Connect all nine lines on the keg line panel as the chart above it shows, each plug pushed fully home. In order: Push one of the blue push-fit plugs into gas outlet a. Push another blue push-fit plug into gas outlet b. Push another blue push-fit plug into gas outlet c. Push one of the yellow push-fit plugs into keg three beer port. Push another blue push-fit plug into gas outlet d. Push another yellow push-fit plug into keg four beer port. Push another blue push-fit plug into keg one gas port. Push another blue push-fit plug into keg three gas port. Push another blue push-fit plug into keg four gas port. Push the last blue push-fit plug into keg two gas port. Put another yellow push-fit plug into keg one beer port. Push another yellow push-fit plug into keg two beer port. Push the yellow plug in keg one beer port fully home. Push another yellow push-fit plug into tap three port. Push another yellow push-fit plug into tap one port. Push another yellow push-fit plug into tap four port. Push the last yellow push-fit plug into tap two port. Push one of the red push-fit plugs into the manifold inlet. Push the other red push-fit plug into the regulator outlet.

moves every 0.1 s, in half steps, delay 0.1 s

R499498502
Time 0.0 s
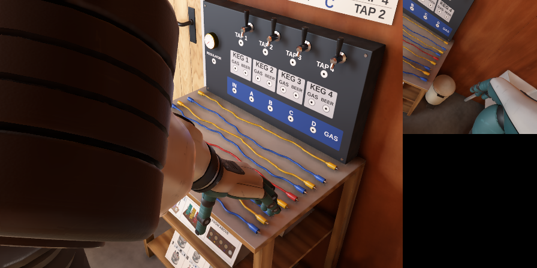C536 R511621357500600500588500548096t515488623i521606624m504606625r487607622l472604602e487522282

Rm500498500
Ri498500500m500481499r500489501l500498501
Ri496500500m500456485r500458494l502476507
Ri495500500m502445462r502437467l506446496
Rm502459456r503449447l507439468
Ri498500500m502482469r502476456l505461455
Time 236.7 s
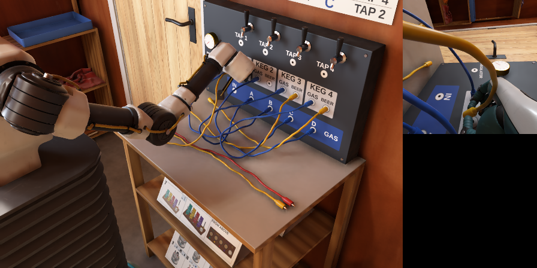C536 R532655549548566557436482574003t518533607i519556610m506544566r490542558l478540553e466640455

hold
hold
hold
hold
hold
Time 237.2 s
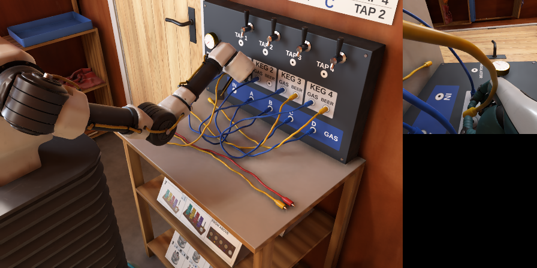C536 R532655549548566557436482574003t518533607i519556610m506544566r490542558l478540553e466640455

hold
hold
hold
hold
hold
hold
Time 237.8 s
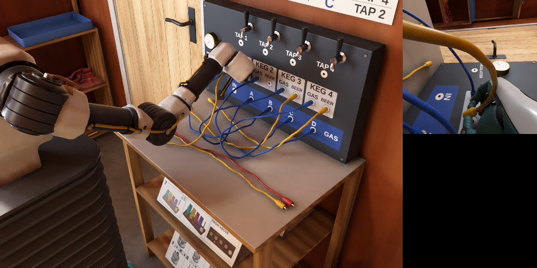C536 R532655549548566557436482574003t518533607i519556610m506544566r490542558l478540553e466640455

hold
hold
hold
hold
hold
hold
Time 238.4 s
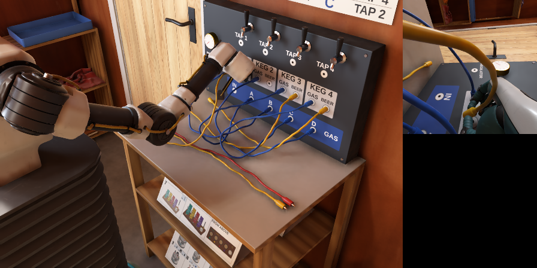C536 R532655549548566557436482574003t518533607i519556610m506544566r490542558l478540553e466640455

hold
hold
hold
hold
hold
hold
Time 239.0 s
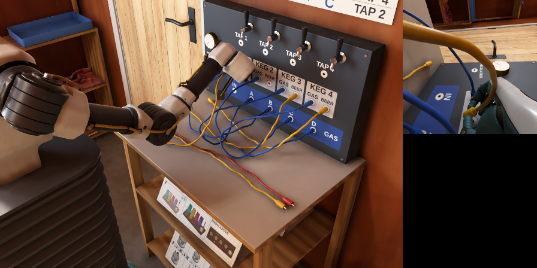C536 R532655549548566557436482574003t518533607i519556610m506544566r490542558l478540553e466640455

hold
hold
R498494501506502492500t500506497
R498492501512506484500t500508495i502489494m500500499
R496492501515508481500t500509495m500500498r500500499l501501499
